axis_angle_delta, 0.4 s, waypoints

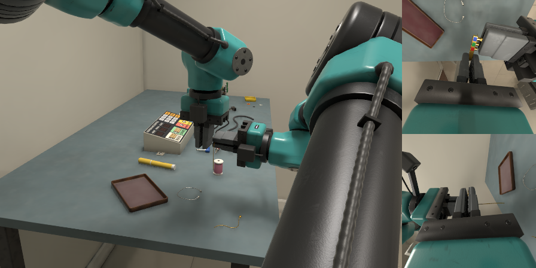R 755 -86 165, 10 99 0, 17 -2 -99, 4. L 711 -59 174, 0 -1 -100, -10 -99 1, 6. Camera 59 -226 437, 91 24 -34, 27 -96 4

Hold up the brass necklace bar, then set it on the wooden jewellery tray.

right position: 0.0 -0.1 0.0; rotation: 0.11 0.99 0.00 27.8; gripper: 1.4
left position: 0.0 0.0 0.0; rotation: 0.21 -0.42 0.88 0.6; gripper: 0.0
